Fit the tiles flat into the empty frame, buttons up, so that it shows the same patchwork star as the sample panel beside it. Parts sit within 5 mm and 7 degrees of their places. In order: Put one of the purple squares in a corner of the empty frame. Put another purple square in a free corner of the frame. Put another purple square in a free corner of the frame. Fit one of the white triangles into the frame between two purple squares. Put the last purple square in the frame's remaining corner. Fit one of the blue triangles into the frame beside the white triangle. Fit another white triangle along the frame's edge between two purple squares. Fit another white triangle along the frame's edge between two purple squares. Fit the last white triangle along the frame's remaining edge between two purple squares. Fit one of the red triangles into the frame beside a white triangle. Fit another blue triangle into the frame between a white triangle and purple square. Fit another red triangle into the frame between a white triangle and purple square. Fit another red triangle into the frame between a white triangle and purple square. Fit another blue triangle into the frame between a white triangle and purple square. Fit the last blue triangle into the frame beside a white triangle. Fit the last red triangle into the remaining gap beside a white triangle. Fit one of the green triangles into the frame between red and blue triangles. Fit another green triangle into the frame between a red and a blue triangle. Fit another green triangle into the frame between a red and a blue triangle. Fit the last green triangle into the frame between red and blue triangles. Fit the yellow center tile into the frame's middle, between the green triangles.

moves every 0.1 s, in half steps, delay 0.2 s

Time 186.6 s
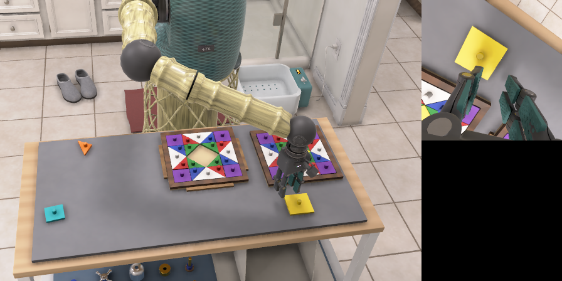C544 R583805518500600501408500460040e471718551

R536518475498512500500
R516508488
hold
hold
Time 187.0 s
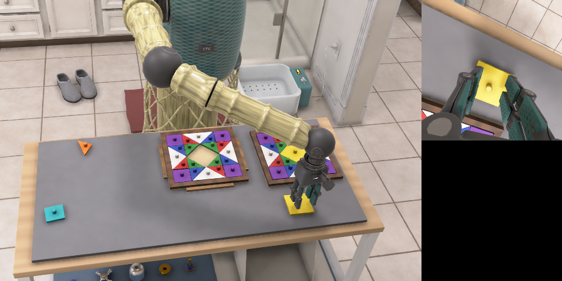C544 R592808512499600500405499468040e482722552

hold
R498512500498502498490
R498524502498502498487
R498530502
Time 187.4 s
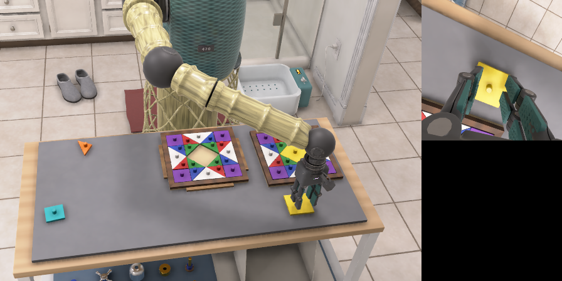C544 R592808512500600499405500468038e481722552

R500528500
R500520500
R500510500
hold
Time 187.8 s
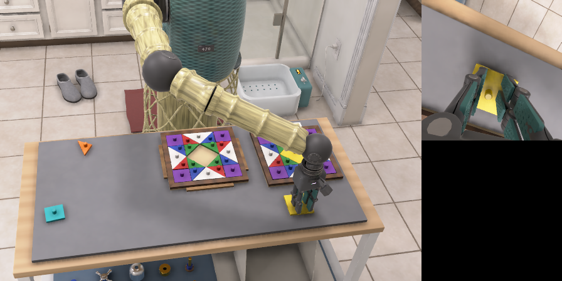C544 R592814512500600499405500469027e481725552

R500500500500500500473
hold
hold
hold
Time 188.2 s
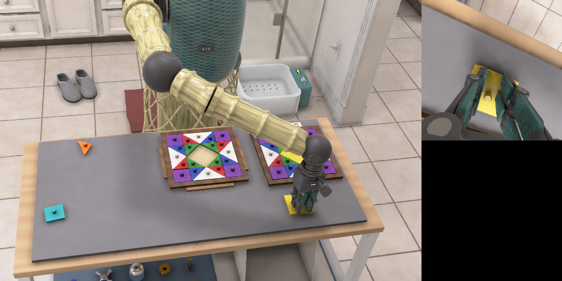C544 R592815512500600499405500469012e481725552

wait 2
R500478500
R495458503
R477446515500510500500
R455450529500520500500
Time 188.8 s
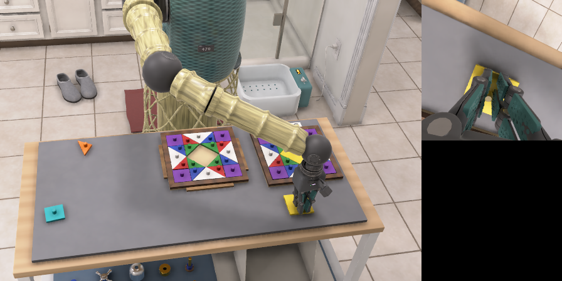C544 R592812512501600499405500469012e480723552

R429464542500524500500
R413478551502524500500
R407490554504524501500
R406498556504524501500
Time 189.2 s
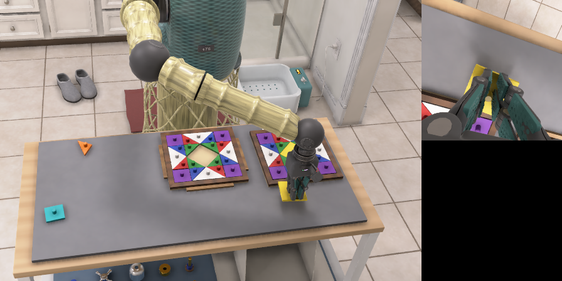C544 R580803519501600498402500482012e464713551

R406502556502524502500
R406500556502524502500
R406498556502524500500
R406500556502524500500
